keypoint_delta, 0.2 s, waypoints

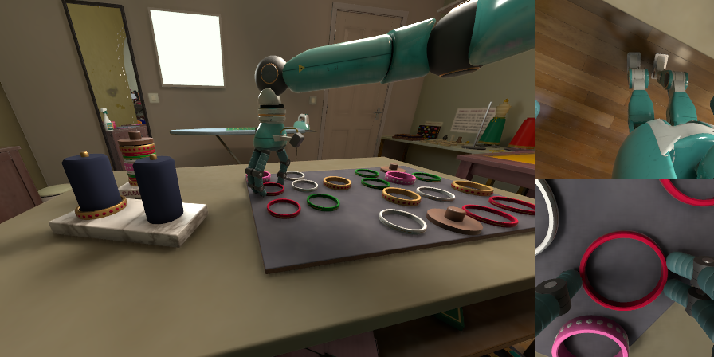R 7 165 410, -1 100 0, -67 -1 -75, 62, tips 0 -41 146, 12 38 147, -12 38 147. L -274 -112 -8, 0 100 0, 83 0 56, 126, tips 0 75 145, 12 -74 147, -12 -74 147. Base. Head -34 20. Camera 191, 0 34 94, 100 0 0

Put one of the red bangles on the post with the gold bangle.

R500498500497500497503500503t500502500i500499500m500499500 L500500500 B500500500 E501500
